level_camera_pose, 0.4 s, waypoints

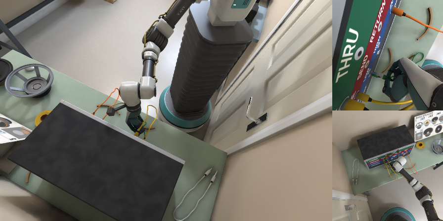R -29 719 246, 55 55 -63, -50 82 28, 1, tips 17 35 106, 19 57 108, 7 45 62, -10 43 56, -22 42 51. Base. Camera 1632, 11 88 46, 99 -12 0
R493680311555555437450582528001t500500500i500500500m500500500r500500500l500500500 B500500500

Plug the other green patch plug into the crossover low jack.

R492680308555555437450582528000t503523485i505478484l501499500
